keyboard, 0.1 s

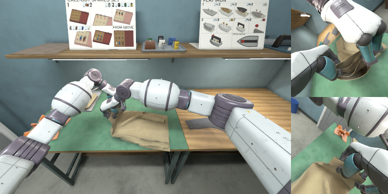R -211 522 482, 1 99 15, -100 0 5, 0, tips 22 49 151, 29 69 154, 6 68 153. L -200 522 602, 2 99 15, -100 1 6, 0, tips 22 -52 151, 30 -70 154, 6 -67 153. Base. Head 0 37. Camera 1402, 0 60 80, 100 0 0

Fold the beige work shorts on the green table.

R> d9 r2 s1 L> d8 r1 s1
